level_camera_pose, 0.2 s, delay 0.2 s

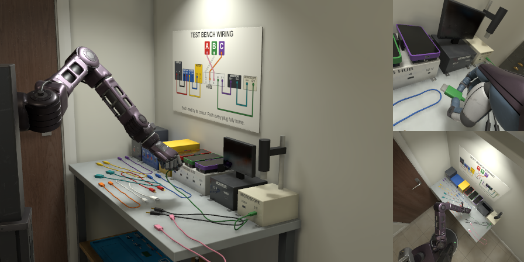R -82 423 1481, 14 95 28, 89 0 -45, 5, tips 16 26 90, 15 49 92, 6 38 52, -8 37 46, -18 35 43. Base. Camera 523, 0 19 98, 100 0 0
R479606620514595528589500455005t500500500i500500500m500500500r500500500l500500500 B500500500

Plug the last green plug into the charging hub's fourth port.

R479606626522595522571500430000t501516492i503485490
